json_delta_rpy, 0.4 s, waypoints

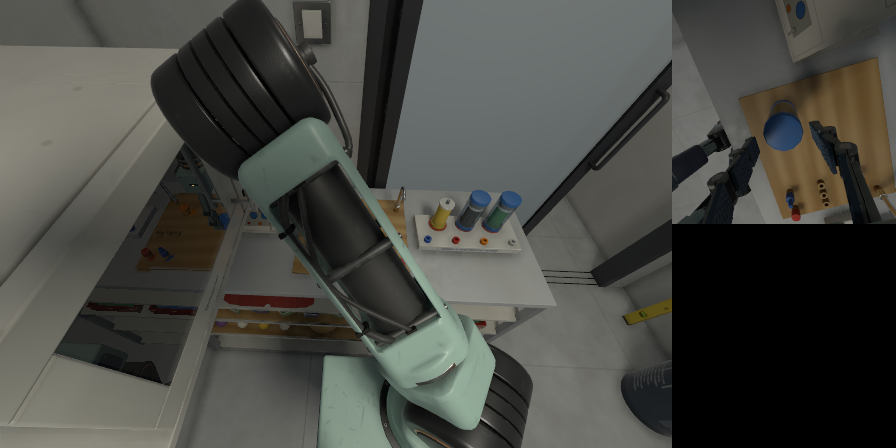R 468 231 174, 0 -1 -100, 100 -4 0, 72. Base. Camera -6 139 760, 61 3 -79, 5 -100 0

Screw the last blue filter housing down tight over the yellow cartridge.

{"arm": {"position": {"x": -0.7, "y": 2.2, "z": -30.5}}, "base": {"forward": -0.2, "left": 0.1, "turn_left": 0.0}}
